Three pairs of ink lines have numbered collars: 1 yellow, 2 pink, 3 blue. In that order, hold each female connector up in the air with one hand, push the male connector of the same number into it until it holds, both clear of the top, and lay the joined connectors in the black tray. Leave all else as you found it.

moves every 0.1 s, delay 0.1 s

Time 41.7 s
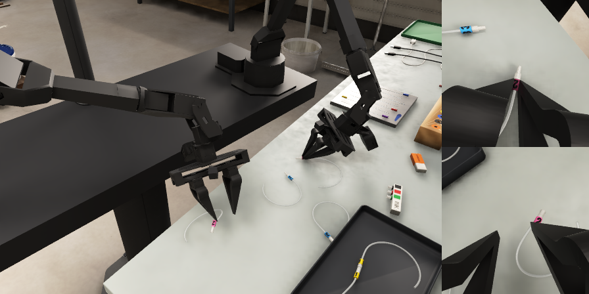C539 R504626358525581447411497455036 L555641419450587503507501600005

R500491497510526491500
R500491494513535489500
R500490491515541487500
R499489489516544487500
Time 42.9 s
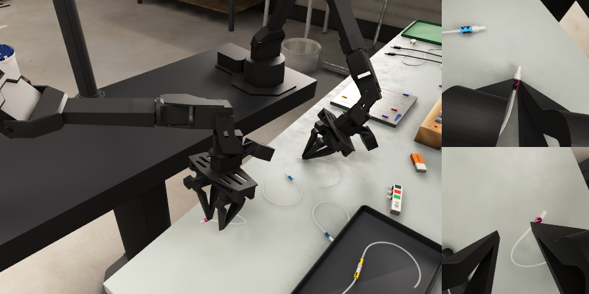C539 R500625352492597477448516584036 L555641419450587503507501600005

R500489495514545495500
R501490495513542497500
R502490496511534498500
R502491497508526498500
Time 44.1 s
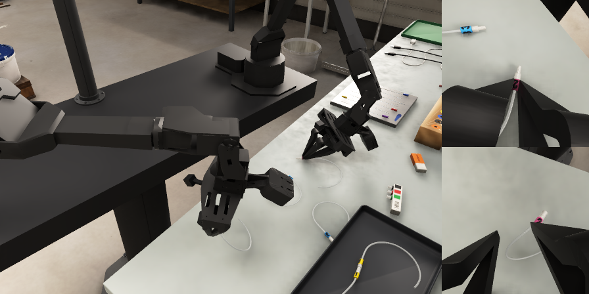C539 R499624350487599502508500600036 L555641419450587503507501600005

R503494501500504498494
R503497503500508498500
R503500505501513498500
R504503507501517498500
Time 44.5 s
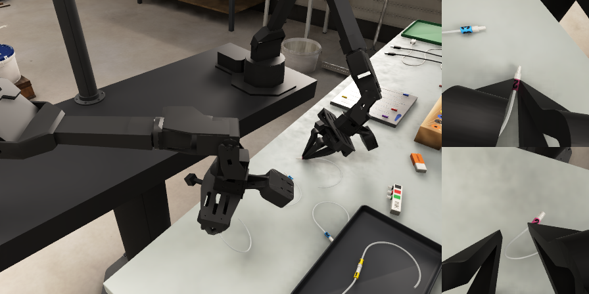C539 R499625350488599502515500599030 L555641419450587503507501600005

R503504508502519499500
R503504508502521499500
R503503508502521499500
R503503508501522499500
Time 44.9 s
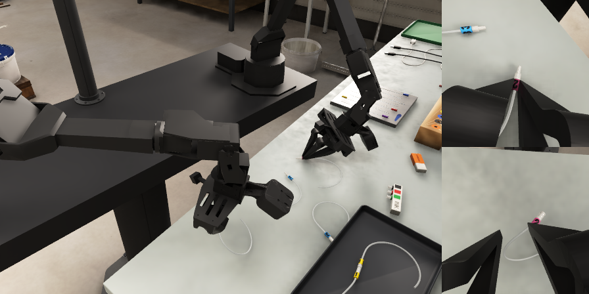C539 R500627353488599506538498592030 L555641419450587503507501600005

R503503508501522499500
R503503509501522500500
R503503509502521500500
R503504509502521500500
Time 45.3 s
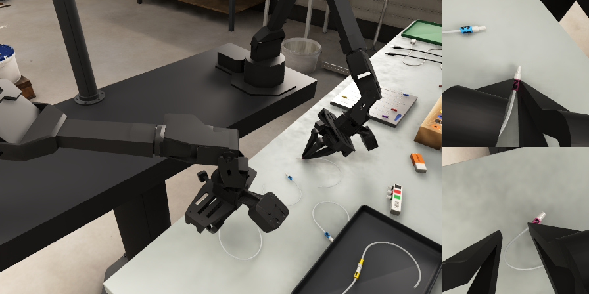C539 R500629354490599509558498581030 L555641419450587503507501600005

R503504509502521500500
R503504509501521500500
R503502508502521500500
R503501507502520500500
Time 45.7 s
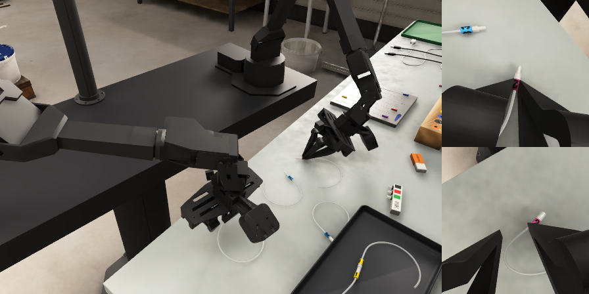C539 R501632357491599513578499562030 L555641419450587503507501600005

R503505507502516500500
R502509507501512500500
R501511506501507500500
R500511505
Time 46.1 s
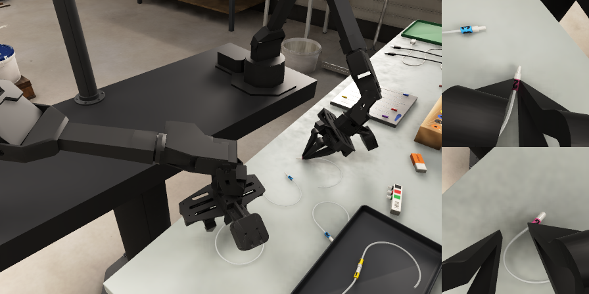C539 R501635358492598516587499550030 L555641419450587503507501600005

R500507504500501500500
R499506504500500501494
R498508504
R498507503500500502500
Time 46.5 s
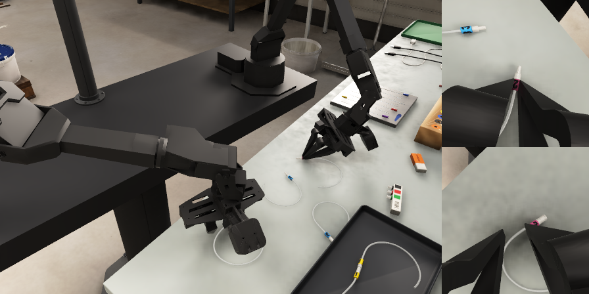C539 R501638359492598516588499548023 L555641419450587503507501600005

R501500503500500500500
R503496504500500499476
R503494504
hold
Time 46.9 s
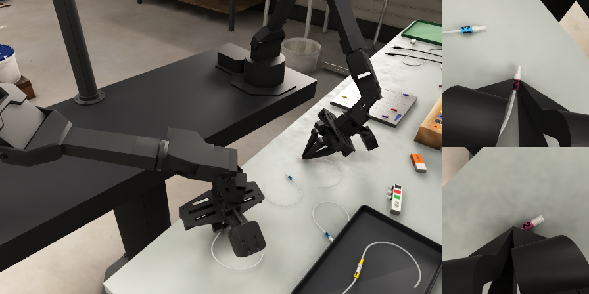C539 R501638359492598516588500548000 L555641419450587503507501600005

hold
R504492503500499497500
hold
hold
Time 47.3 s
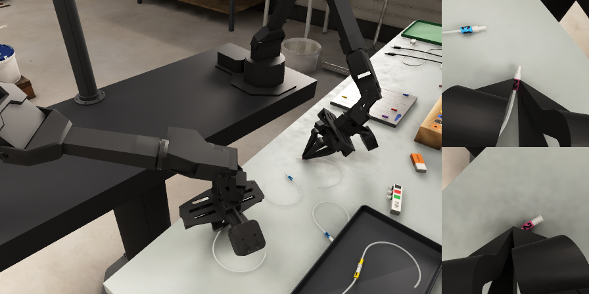C539 R501638359491598516588500548000 L555641419450587503507501600005

hold
hold
R504483502500500497500
R504476502501502496500
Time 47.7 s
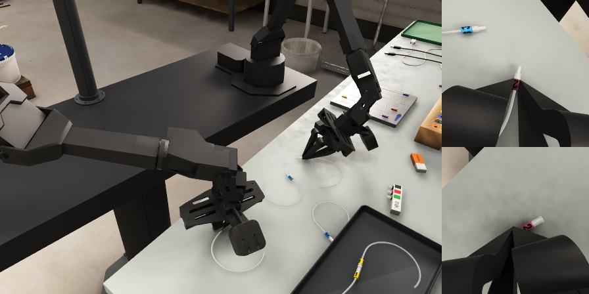C539 R501638359492598516588499548000 L555641419450587503507501600005

R505471502503507495500
R507467501506514493538
R509464501510525491500
R509463499514535491500
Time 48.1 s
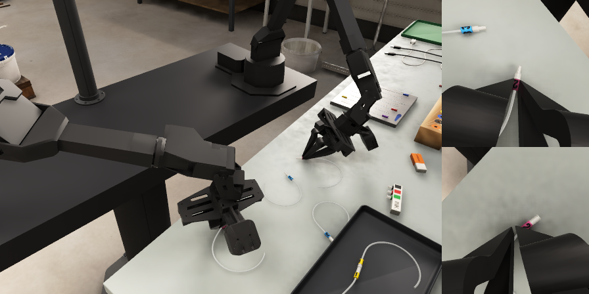C539 R501636360496598522593496536034 L555641419450587503507501600005

R509463499517543491500
R507464499518546491500
R505467499519547492500
R502469498518547492500
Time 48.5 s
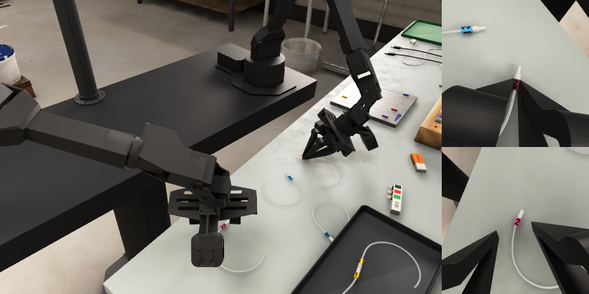C539 R502631360515592536598490486038 L555641419450587503507501600005

R500474497518547494500
R499478495516544494500
R500481496514537494500
R501483498510528494500
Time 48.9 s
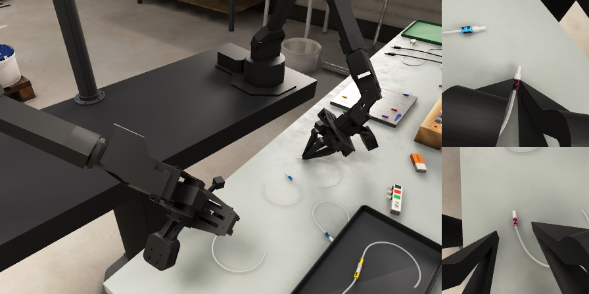C539 R500630359534585539582494443038 L555641419450587503507501600005

R502482499506518495500
hold
R504481501
hold
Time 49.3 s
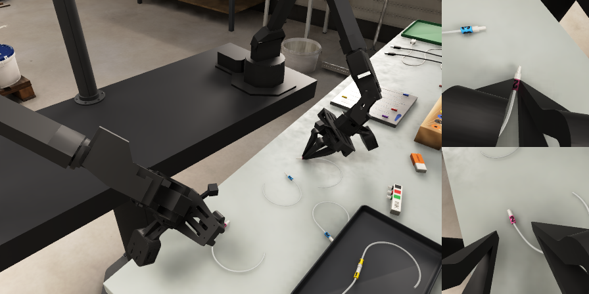C539 R499630358542583537569497428038 L555641418450587503507501600005

R506483502500500496492
R510493507500496496500
R515504513500491497500
R518512516500488497500
